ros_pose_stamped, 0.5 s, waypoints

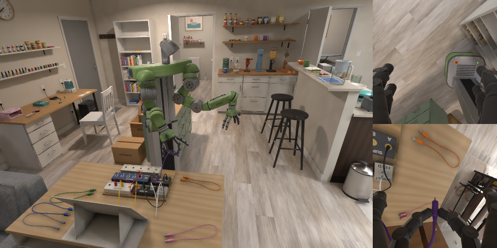R 480 -253 1088, 38 22 -90, 39 84 37, 126, tips 18 -83 143, 18 83 143, -18 11 147, -18 -12 147. L 363 385 1022, 0 0 -100, 0 -100 0, 126, tips 18 74 147, 18 -74 147, -18 -74 147, -18 74 147. Base. Camera 1382 -831 1775, -73 54 -43, 61 79 -4
right_pose: {position: {x: 0.4800, y: -0.2532, z: 1.0878}, orientation: {x: 0.235, y: 0.945, z: 0.155, w: 0.163}}
right_gripper: {position: 0.1261}
right_thumb: {thumb_x: 0.0182, thumb_y: -0.0834, thumb_z: 0.1426}
right_index: {index_x: 0.0184, index_y: 0.0827, index_z: 0.1429}
right_middle: {middle_x: -0.0184, middle_y: 0.0110, middle_z: 0.1474}
right_ring: {ring_x: -0.0184, ring_y: -0.0115, ring_z: 0.1474}
left_pose: {position: {x: 0.3626, y: 0.3853, z: 1.0224}, orientation: {x: 1.000, y: -0.001, z: -0.001, w: 0.000}}
left_gripper: {position: 0.1261}
left_thumb: {thumb_x: 0.0184, thumb_y: 0.0740, thumb_z: 0.1466}
left_index: {index_x: 0.0184, index_y: -0.0741, index_z: 0.1465}
left_middle: {middle_x: -0.0184, middle_y: -0.0741, middle_z: 0.1465}
left_ring: {ring_x: -0.0184, ring_y: 0.0741, ring_z: 0.1465}
base: {forward: 0.0000, left: 0.0000, turn_left: 0.000}

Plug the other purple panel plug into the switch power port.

right_pose: {position: {x: 0.3856, y: -0.3414, z: 1.0427}, orientation: {x: 0.033, y: 0.960, z: 0.022, w: 0.277}}
right_index: {index_x: 0.0184, index_y: 0.0822, index_z: 0.1432}
right_middle: {middle_x: -0.0184, middle_y: -0.0043, middle_z: 0.1405}
right_ring: {ring_x: -0.0184, ring_y: 0.0038, ring_z: 0.1410}
left_pose: {position: {x: 0.3629, y: 0.3851, z: 1.0230}, orientation: {x: 1.000, y: 0.000, z: -0.001, w: 0.000}}
base: {forward: 0.0000, left: 0.0001, turn_left: 0.000}
